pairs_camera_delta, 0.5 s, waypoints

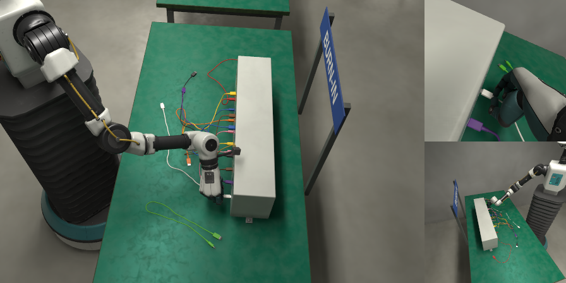R 34 204 1454, 27 58 76, -13 81 -57, 0, tips 18 37 106, 19 52 108, 7 43 66, -10 40 59, -21 40 54. Base. Camera 1344, 3 -57 -82

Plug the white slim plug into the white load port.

position x=+2 y=-1 z=-1 rotation rx=+0.3 ry=-1.3 rz=+1.2 thumb thumb_x=+3 thumb_y=+21 thumb_z=-14 index index_x=+5 index_y=-19 index_z=-15 middle middle_x=+0 middle_y=+1 middle_z=-3 ring ring_x=+0 ring_y=+1 ring_z=-2 little little_x=+0 little_y=+1 little_z=-3 | base forward=+0 left=+0 turn_left=+0.0
